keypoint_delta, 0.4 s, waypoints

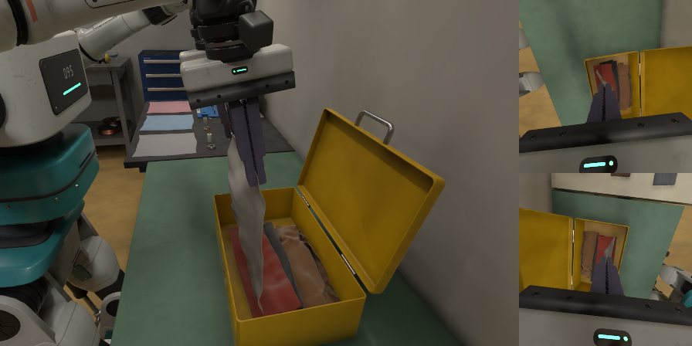R 0 203 384, 17 98 5, -96 18 -23, 2. L -55 216 605, 17 98 4, 96 -18 22, 3. Base. Camera 511, 1 46 89, 100 -3 0

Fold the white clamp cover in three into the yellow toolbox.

R500501500495501499503499501 L500501500495500499504499501 B500500500
